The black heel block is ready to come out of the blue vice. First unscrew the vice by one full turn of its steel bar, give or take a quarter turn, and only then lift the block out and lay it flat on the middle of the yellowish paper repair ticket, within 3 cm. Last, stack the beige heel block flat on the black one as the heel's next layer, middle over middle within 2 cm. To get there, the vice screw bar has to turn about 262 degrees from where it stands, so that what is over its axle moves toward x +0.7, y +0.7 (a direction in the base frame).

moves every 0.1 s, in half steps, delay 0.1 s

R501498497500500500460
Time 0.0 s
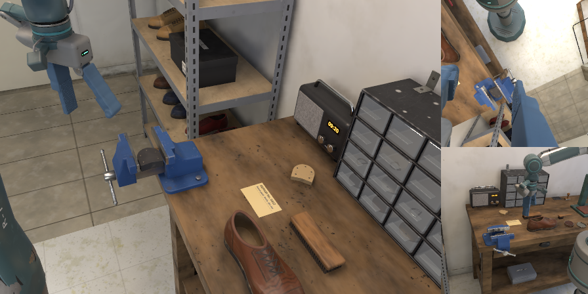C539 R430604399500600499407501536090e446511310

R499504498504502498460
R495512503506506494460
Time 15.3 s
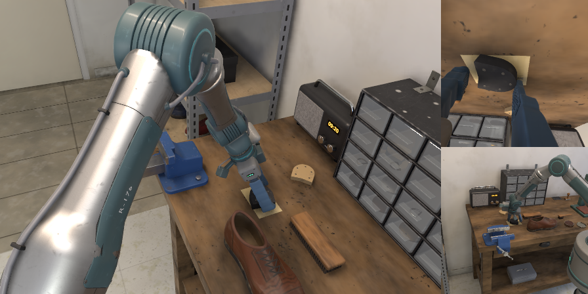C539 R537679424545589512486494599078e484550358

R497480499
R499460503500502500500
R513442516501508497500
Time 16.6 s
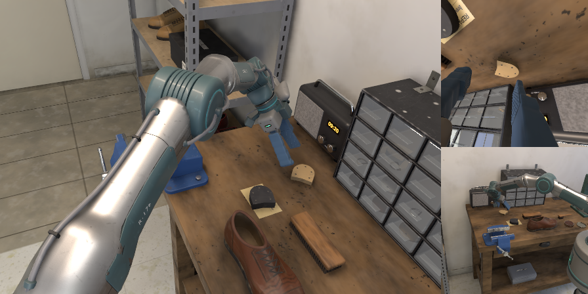C539 R561663449558581488532491594075e489582372

R513498507502506495500
hold
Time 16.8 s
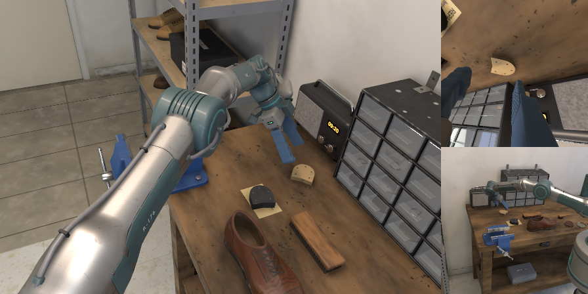C539 R564662451559580485536491593075e490592374

hold
hold
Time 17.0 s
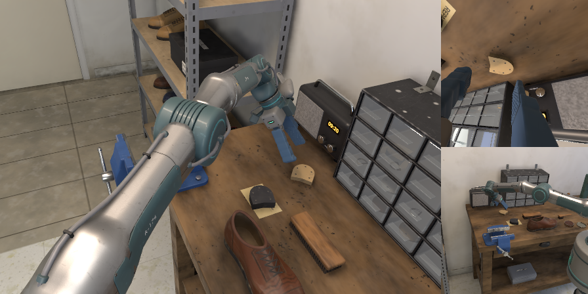C539 R565663451559579485537490592075e490596374

hold
hold
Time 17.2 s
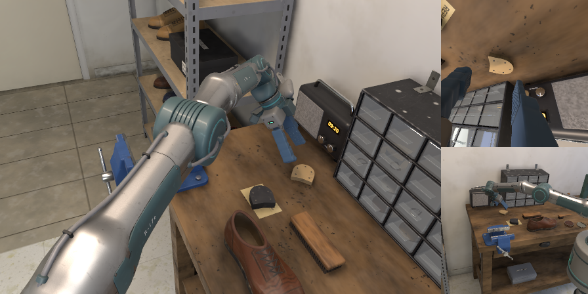C539 R565662451559579485537489592075e490595374

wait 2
R496496493
hold
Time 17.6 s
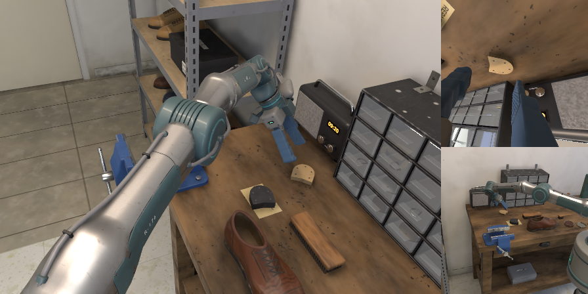C539 R565663452560579485537489592075e490595374

hold
hold
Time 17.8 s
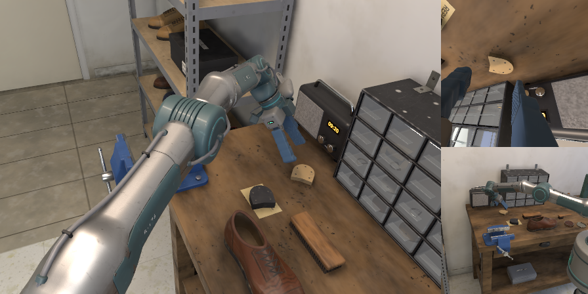C539 R565662451560579485537489592075e490594374

R507510492500498500509
R518524488500496500500
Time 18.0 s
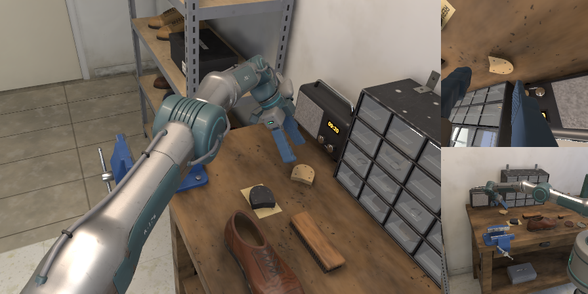C539 R565663451560579485537489592075e490594374

R530542484498494501500
R535548486500492500500
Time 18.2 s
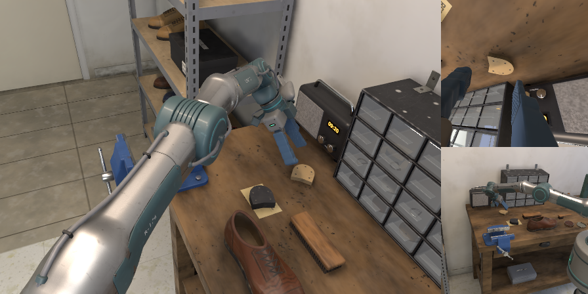C539 R567665451560579486536490593075e491595374

R534546487500492500500
R526538486
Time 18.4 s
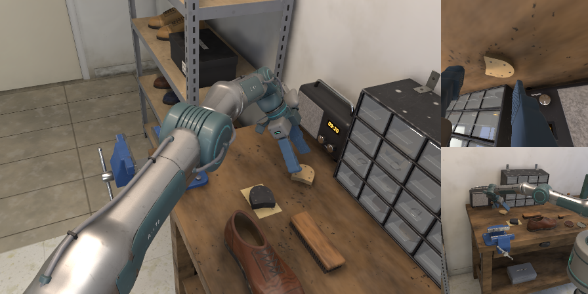C539 R570671450560579487533490594084e493598373

R519528490
R515522490502500499460
